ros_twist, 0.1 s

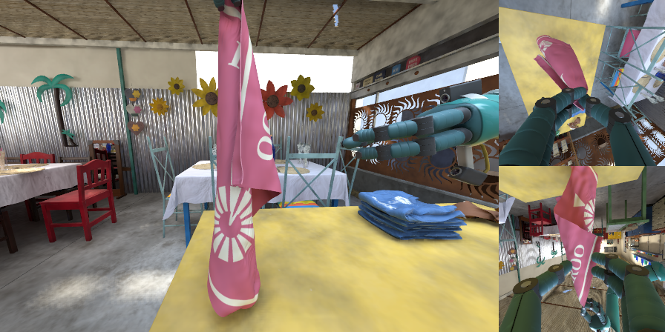R 438 -157 1090, 17 96 -24, -98 17 -1, 27, tips 0 -23 145, 12 22 146, -12 21 146. L 467 32 1294, 43 -22 -88, 90 12 41, 0, tips 0 3 146, 12 -2 147, -12 -4 147. Base. Head 0 10. Camera 201 0 1098, 98 0 -17, 0 -100 0

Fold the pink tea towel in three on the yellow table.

right_twist: {linear: {x: 0.000, y: 0.000, z: 0.000}, angular: {x: 0.00, y: 0.00, z: 0.00}}
right_gripper: {position: 0.028}
right_thumb: {thumb_x: 0.000, thumb_y: 0.000, thumb_z: 0.000}
right_index: {index_x: 0.000, index_y: 0.000, index_z: 0.000}
right_middle: {middle_x: 0.000, middle_y: 0.000, middle_z: 0.000}
left_twist: {linear: {x: 0.000, y: 0.000, z: 0.000}, angular: {x: 0.00, y: 0.00, z: 0.00}}
left_gripper: {position: 0.000}
left_thumb: {thumb_x: 0.000, thumb_y: 0.000, thumb_z: 0.000}
left_index: {index_x: 0.000, index_y: 0.000, index_z: 0.000}
left_middle: {middle_x: 0.000, middle_y: 0.000, middle_z: 0.000}
cmd_vel: {linear: {x: 0.000, y: 0.000}, angular: {z: 0.00}}
head: {pan: 0.00, tilt: 0.00}
